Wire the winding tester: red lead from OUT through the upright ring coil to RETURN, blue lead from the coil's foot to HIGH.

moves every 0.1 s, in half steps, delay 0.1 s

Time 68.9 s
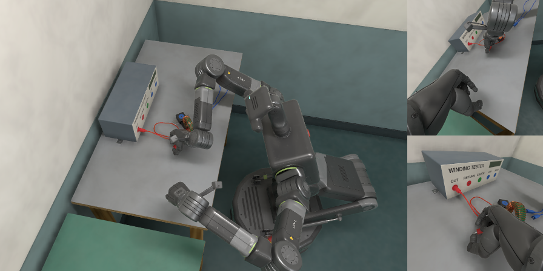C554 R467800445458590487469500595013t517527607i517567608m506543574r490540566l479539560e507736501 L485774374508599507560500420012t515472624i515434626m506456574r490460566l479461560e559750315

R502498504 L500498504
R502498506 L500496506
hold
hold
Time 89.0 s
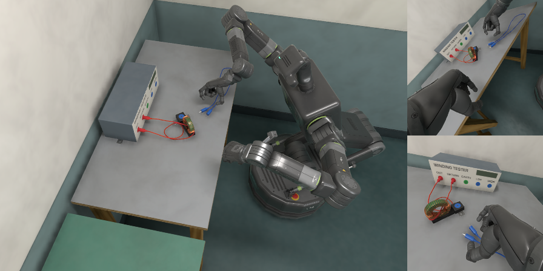C554 R510788499484590460408502540035t515512612i515581613m506543574r490540566l479539559e536738586 L533774417507599508574500433012t515472624i515434626m506456574r490460566l479461560e616750373

R518544495502482502500
R508538496
R502520498
R502504500500500500500
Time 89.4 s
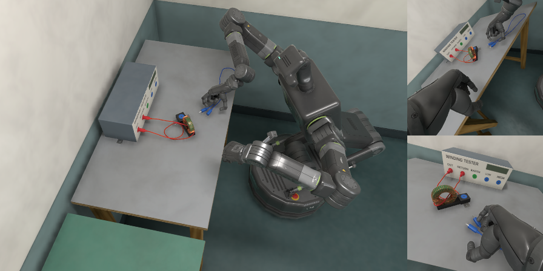C554 R512796497486591460406500533035t515512612i515581613m506543574r490540566l479539559e534741586 L533774417507599508574500433012t515472624i515434626m506456574r490460566l479461560e616750373

hold
R502498502
R500500502
R498508498
R496514494
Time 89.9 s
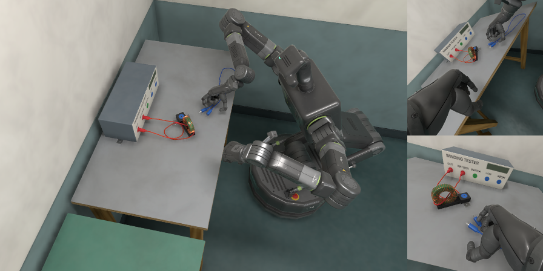C554 R512797497486591460405500533035t515512612i515581613m506543574r490540566l479539559e534741586 L533774417507599508574500433012t515472624i515434626m506456574r490460566l479461560e616750373

R496520492
R496520494500500502500
R500518496
R504516496
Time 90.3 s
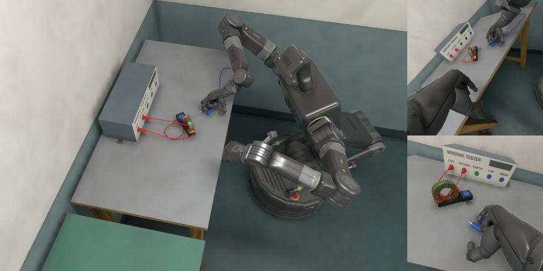C554 R511801495486591460405500533035t515512612i515581613m506543574r490540566l479539559e532743583 L533774417507599508574500433012t515472624i515434626m506456574r490460566l479461560e616750373

R506512498
R508508498t501502497i501498496e496500492
R510506501t500504499i500497499e501494490
R512504501t500508499i500493499m500500498r500500497l500500498
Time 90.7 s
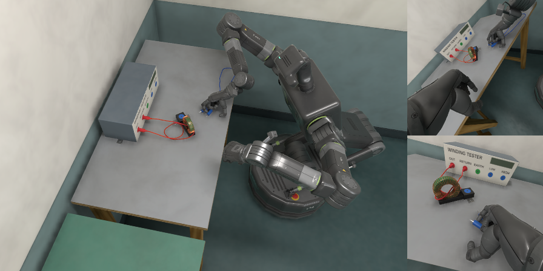C554 R513804495486591460405499533034t515513610i516580611m506543574r490540566l479539559e531744581 L533774417507599508574500433012t515472624i515434626m506456574r490460566l479461560e616750373

R512502503t501512498i501488498m500500497
R510500503t501511497i501489497m500500497r500500497l501500497
R508498502t501509497i501491497m500500497r500500497
R506498502t501496498i500504499m500500503r500500502l500500502
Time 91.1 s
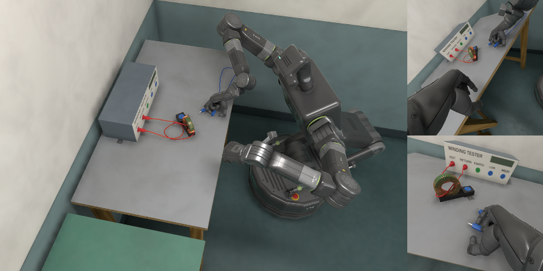C554 R515805495486591460405500533014t516526608i517567608m506543570r490540562l479539556e531743580 L533774417507599508574500433012t515472624i515434626m506456574r490460566l479461560e616750373

R504498502r500500502
hold
Rt500500499i500500499r500500502
Rt500502500i500498500l500500501
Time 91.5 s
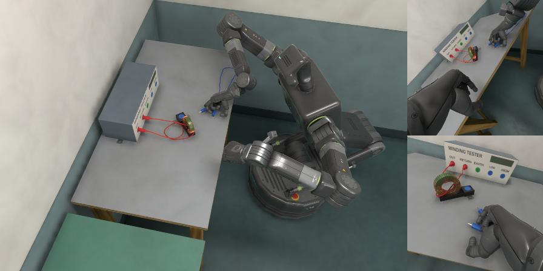C554 R515805495486591460405500533023t517521606i517573608m506543574r490540564l479539559e531743580 L533774417507599508574500433012t515472624i515434626m506456574r490460566l479461560e616750373

R502500500i500497500
Rt500501500i500499500
R502500502t500506499i501495498m500500498r500500498l501500499
Rt500502500i500499500m500501500r500500501l501500500
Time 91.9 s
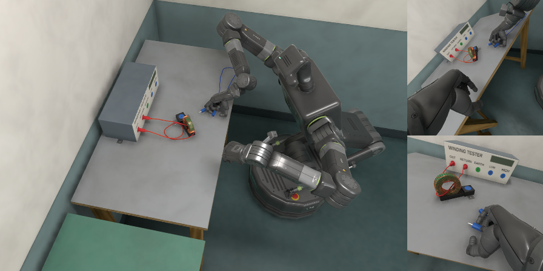C554 R515805494486591460405500533019t517523606i517571608m506543574r490540566l478539560e531743580 L533774417507599508574500433012t515472624i515434626m506456574r490460566l479461560e616750373

Rt500503499i501495499m500500499r500500499l500500499
Rt500507498i501492498m500500497r500500497l500500497
Rr500500497l501500497
R500498502t501509497i501491496m500500497r500500497
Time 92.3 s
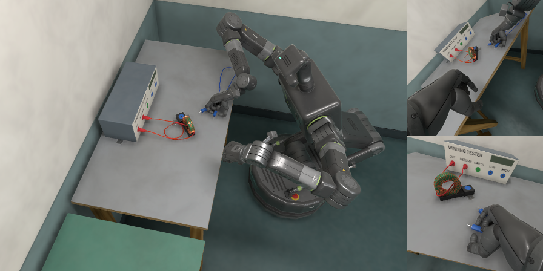C554 R515805495486591460405500533007t517531604i518562605m506543571r490540563l479539557e531743580 L533774417507599508574500433012t515472624i515434626m506456574r490460566l479461560e616750373

Rt500497502i499504502m500500502r500500502l500500502
Ri499506503m500500504r500500502
Rt500494503
Rr500500502l500500502
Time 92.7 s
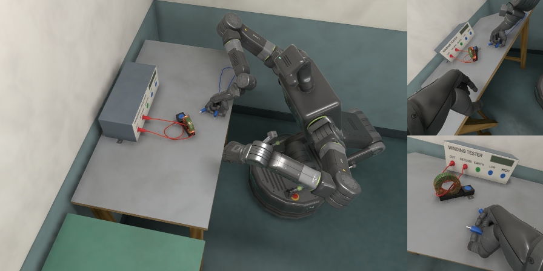C554 R515805495486591460405500533011t517529606i518565607m506543573r490540565l479539559e531743580 L533774417507599508574500433012t515472624i515434626m506456574r490460566l479461560e616750373

Rt500499500l500500501
R502498502m500500501
R504498508500498500500
R503498514t500503500i500498500
R501498512t500505500i500495500
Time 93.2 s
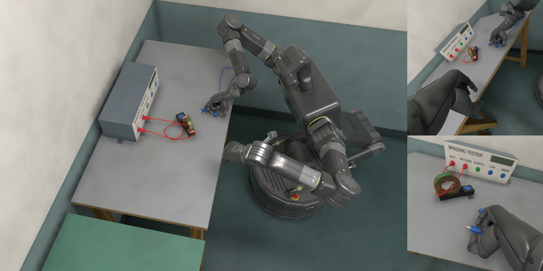C554 R515805496486591460405500532012t517528606i518566607m506543574r490540566l478539560e531743582 L533774417507599508574500433012t515472624i515434626m506456574r490460566l479461560e616750373

R502498506
Ri500495500
Ri500495500
Rt500501500i500495500
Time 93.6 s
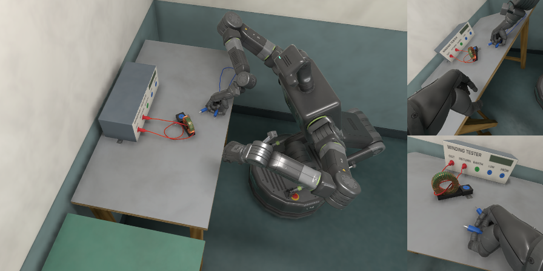C554 R515805497486591460405500532005t517532606i518561608m506543574r490540566l478539560e531744583 L533774417507599508574500433012t515472624i515434626m506456574r490460566l479461560e616750373

Rt500502500i500495500
Rt501502498i501497498
Rt501510495i502491494m500500497r500500498l501500498
Rt502517490i503485489r500500497
